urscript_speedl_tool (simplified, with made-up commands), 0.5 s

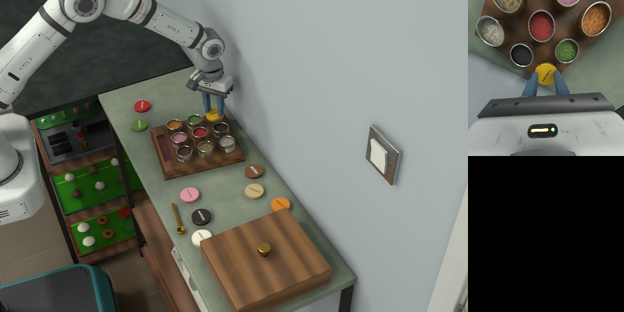R -101 1115 1384, 1 100 0, -89 1 46, 32. Base. Camera 1186, -3 68 73, 100 4 0

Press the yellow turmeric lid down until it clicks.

speedl(in_tool([-0.001, 0.000, 0.030, 0.00, 0.00, 0.00]), a=5)
rq_move(180)
set_base([0.000, 0.000, 0.000])
